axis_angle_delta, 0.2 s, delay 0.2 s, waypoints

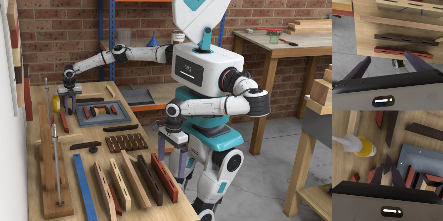R 466 -669 25, -3 -17 -98, -98 18 0, 30. L 400 250 138, 0 0 -100, 0 -100 0, 128. Base. Camera 1167 1235 957, -54 -73 -42, -82 57 6

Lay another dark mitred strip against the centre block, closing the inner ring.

right position: 0.0 0.0 0.0; rotation: 0.54 -0.31 -0.78 0.7; gripper: 0.0
left position: 0.0 0.0 0.0
base: 0.0 0.0 0.0
